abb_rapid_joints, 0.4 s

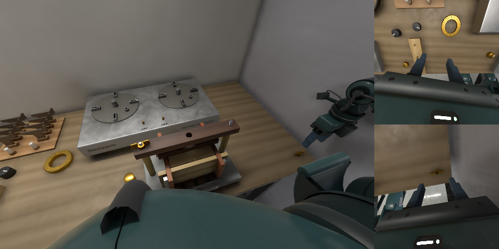R joints 114 114 -116 111 -100 90 -2, 251 -542 899, -1 1 -100, 1 -100 -1, 61. L joints 115 71 -107 92 98 -96 6, 450 430 1038, 0 0 -100, -25 -97 0, 50. Torso joints 390. Base. Head -18 48. Camera 104 -25 1317, 64 -21 -74, -31 -95 0
T_ROB_R: MoveAbsJ [114.2,114.1,-116.3,111.1,-100.2,90.1,-1.5], vmax, fine, tool0;
T_ROB_R: g_MoveTo 60.7;
T_ROB_L: MoveAbsJ [114.7,70.5,-107.2,91.6,98.0,-95.8,6.0], vmax, fine, tool0;
T_ROB_L: g_MoveTo 50.4;
Set_torso [390.5];
Set_base [0.0,0.0,0.0];
Set_head [-18.0,47.9];

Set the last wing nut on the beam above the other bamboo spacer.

T_ROB_R: MoveAbsJ [112.8,113.5,-120.9,109.4,-101.7,83.9,-1.7], vmax, fine, tool0;
